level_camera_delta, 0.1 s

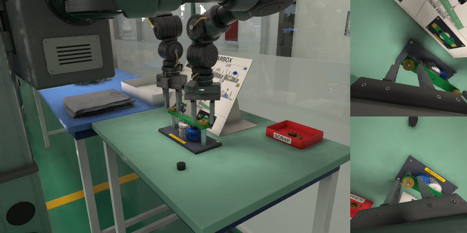R 77 319 858, 0 100 0, -98 0 21, 44. L -23 317 1018, 0 100 0, 81 0 -59, 44. Base. Camera 1220, -2 33 94, 100 5 0

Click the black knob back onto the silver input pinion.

R497478494500476500497 L487479513500496499540 B500500500
